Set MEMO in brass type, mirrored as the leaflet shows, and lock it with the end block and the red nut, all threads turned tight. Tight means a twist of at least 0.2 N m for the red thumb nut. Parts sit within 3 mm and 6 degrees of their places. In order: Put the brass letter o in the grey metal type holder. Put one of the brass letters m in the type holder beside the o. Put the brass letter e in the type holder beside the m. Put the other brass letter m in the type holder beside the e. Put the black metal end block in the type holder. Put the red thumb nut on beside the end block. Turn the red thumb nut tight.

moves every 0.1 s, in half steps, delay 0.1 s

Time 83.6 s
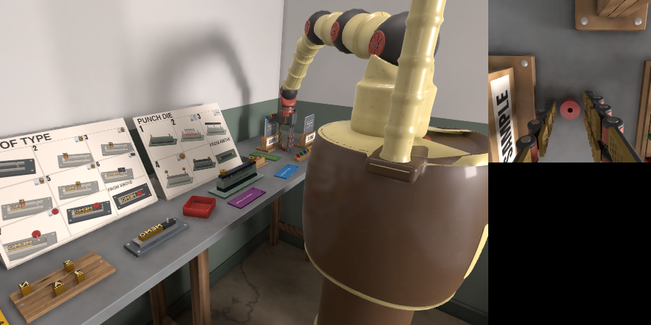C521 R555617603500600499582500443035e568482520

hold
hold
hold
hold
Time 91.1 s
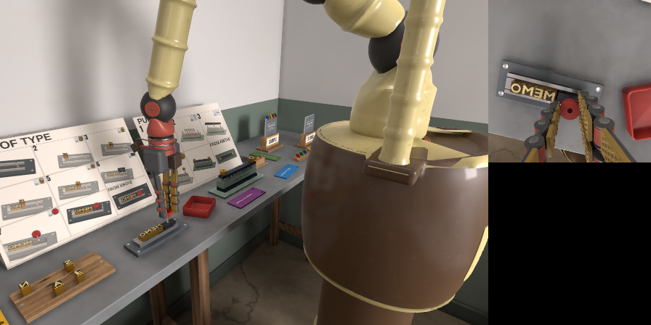C521 R450604422500600500535500594023e490437418

R502498500
R500502500500500498500
R500506500
R502506500
R504504501
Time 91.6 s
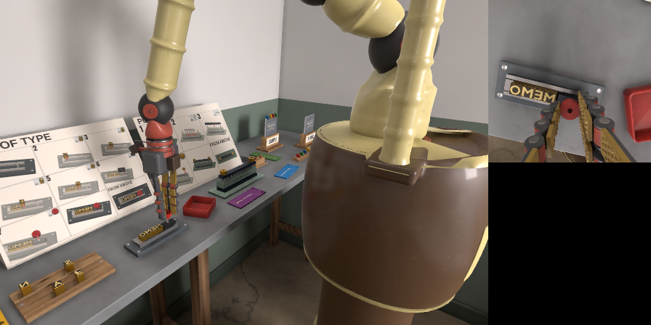C521 R449605422501600500535500594023e489439418

R504504501
R504504501
R504506501
R502504500
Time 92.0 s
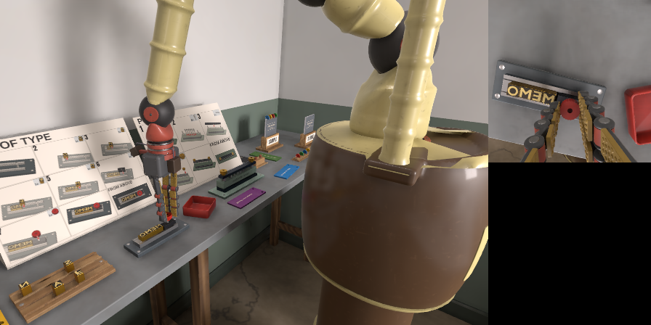C521 R449607422501600500535500594023e488440418

hold
R502498500
hold
hold
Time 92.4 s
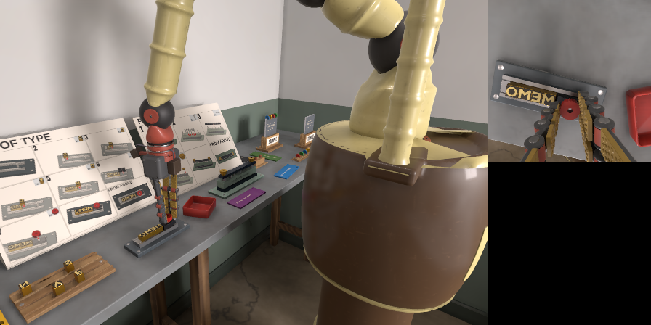C521 R449608422501600500535500594023e488440419

R502496500500550502500
R502496500500600502500
R502496500500618502500
R502496500500618502500
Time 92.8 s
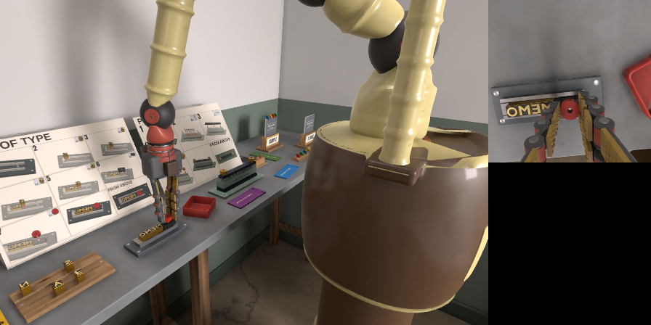C521 R449608422500600500581500559023e488440418

R504496501500618502500
R504496501498618502500
R504496501498618502500
R504496501498618502500
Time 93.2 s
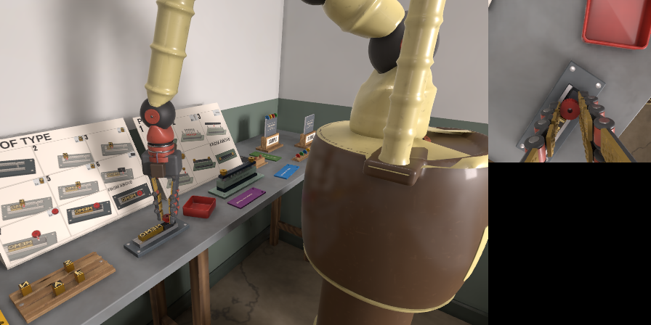C521 R449608422500600500597500474023e488440419

R504496501498618500500
R504496501498618500500
R504496501500618500500
R504496499498618500500
